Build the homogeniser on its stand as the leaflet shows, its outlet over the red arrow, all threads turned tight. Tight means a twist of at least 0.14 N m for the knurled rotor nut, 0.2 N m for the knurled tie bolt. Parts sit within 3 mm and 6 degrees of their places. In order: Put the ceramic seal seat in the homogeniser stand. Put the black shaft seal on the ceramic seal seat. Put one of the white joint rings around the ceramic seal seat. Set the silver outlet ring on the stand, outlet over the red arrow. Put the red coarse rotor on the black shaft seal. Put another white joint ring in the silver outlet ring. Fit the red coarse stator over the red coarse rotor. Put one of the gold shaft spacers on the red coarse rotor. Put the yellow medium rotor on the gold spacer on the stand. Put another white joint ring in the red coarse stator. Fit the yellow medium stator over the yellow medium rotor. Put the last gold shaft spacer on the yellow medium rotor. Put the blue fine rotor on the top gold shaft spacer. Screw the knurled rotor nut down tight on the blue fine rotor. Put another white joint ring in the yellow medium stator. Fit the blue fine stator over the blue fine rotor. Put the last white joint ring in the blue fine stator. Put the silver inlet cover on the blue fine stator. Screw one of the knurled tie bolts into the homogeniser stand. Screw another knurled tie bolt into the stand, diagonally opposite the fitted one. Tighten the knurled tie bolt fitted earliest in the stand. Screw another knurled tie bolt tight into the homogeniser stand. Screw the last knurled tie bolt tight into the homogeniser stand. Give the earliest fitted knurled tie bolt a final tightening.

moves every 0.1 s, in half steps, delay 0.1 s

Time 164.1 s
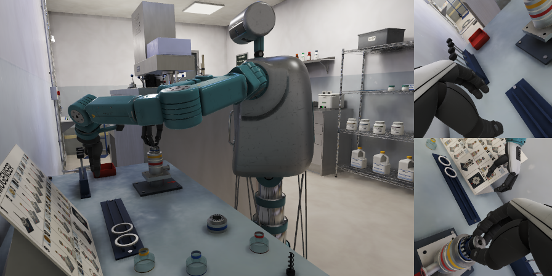C510 R445548520500600500441499419014t513533624i525563626m506561625e497490601 L411557459500600500545500410052t515487625i524420626m507420626e485507411

R499500498502522499500t506519493e499500498
R501500498502554499500m500493497e499514496
R501500498500574500500e497536488
R501500498500592500500e496548470
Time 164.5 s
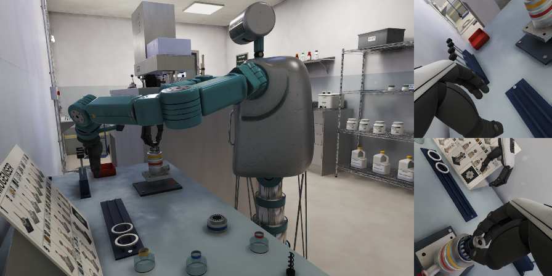C510 R446548520500600500423500436015t514532624i524563625m505561625e497494600 L411557459500600500545500410052t515487625i524420626m507420626e485507411

R499500498500610500500
R499500498500622500500t502509498i499495499m500497499
R499500498501624502500t499500500i500501500m500501500
R499498498501564502500t500499500
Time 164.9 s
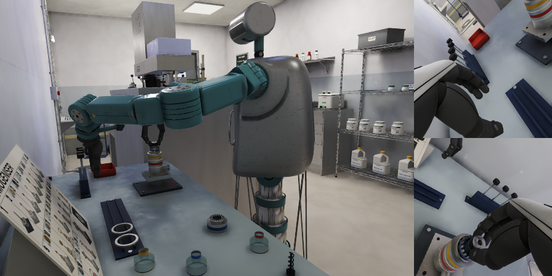C510 R446548520501600499400501508016t514531624i524563626m505561625e495498585 L411557459500600500545500410052t515487625i524420626m507420626e485507411

R498500499502468501500t501499500i500502500m500502500e501494525
R499500502502400499500t501499500i500502500m500502500
R501500504500378500500t501498500i500503500m500503500
R501500502498386501500t500498499i500502500m500502500e512496571
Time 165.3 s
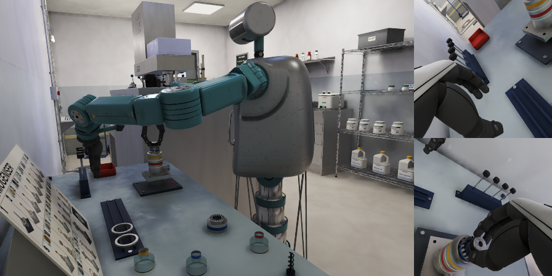C510 R446548520501600500400501493020t514529625i524565625m505563625e495498591 L411557459500600500545500410052t515487625i524420626m507420626e485507411

R498500501498402501500e509470545
R498498501500412500500t501499500m501501500e504470520
R496498501500416500500
R496500501498418501500
